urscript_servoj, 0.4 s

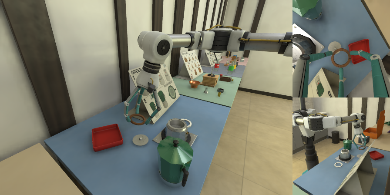R joints 97 20 -91 79 -96 78 -127, 642 48 111, 22 10 -97, 97 11 23, 70, tips 0 -41 199, 36 20 200, -35 21 200. Torso joints 287. Camera 373 439 419, 46 -78 -41, -86 -51 0
servoj([1.6931, 0.3431, -1.5941, 1.3756, -1.6840, 1.3617, -2.2160])
rq_move(154)
set_thumb([0.000, -0.041, 0.199])
set_index([0.036, 0.020, 0.200])
set_middle([-0.035, 0.021, 0.200])
set_torso([0.287])

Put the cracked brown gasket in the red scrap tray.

servoj([1.6368, 0.1926, -1.5797, 1.0999, -1.7982, 1.1682, -2.2191])
rq_move(158)
set_thumb([0.000, -0.040, 0.199])
set_index([0.034, 0.019, 0.199])
set_middle([-0.034, 0.020, 0.199])
